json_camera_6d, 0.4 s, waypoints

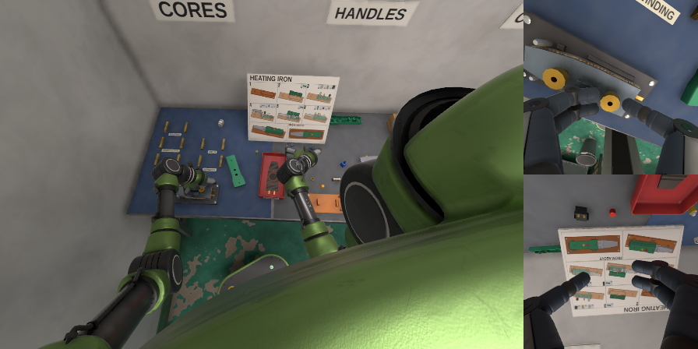R 166 -118 948, -1 -48 88, -100 3 1, 53, tips 0 -36 133, 12 35 134, -12 35 134. L -259 70 969, -1 46 89, 95 -28 16, 28, tips 0 23 129, 12 -22 130, -12 -22 131. Base. Head -28 63. Camera 945, 0 -45 -89
{"right": {"position": [0.166, -0.118, 0.948], "rotation": [0.034, 0.878, 0.478, -0.999, 0.033, 0.012], "gripper": 0.053, "thumb": [0.000, -0.036, 0.133], "index": [0.012, 0.035, 0.134], "middle": [-0.012, 0.035, 0.134]}, "left": {"position": [-0.259, 0.070, 0.969], "rotation": [-0.322, -0.844, 0.428, 0.947, -0.281, 0.158], "gripper": 0.028, "thumb": [0.000, 0.023, 0.129], "index": [0.012, -0.022, 0.130], "middle": [-0.012, -0.022, 0.131]}, "base": [0.000, 0.000, 0.000], "head": [-0.497, 1.104]}

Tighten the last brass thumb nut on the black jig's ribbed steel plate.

{"right": {"position": [0.166, -0.118, 0.948], "rotation": [0.035, 0.878, 0.478, -0.999, 0.033, 0.012], "gripper": 0.053, "thumb": [0.000, -0.036, 0.133], "index": [0.012, 0.034, 0.134], "middle": [-0.012, 0.035, 0.133]}, "left": {"position": [-0.259, 0.070, 0.969], "rotation": [-0.303, -0.849, 0.432, 0.953, -0.264, 0.150], "gripper": 0.014, "thumb": [0.000, 0.015, 0.130], "index": [0.012, -0.014, 0.130], "middle": [-0.012, -0.013, 0.131]}, "base": [0.000, 0.000, 0.000], "head": [-0.497, 1.104]}
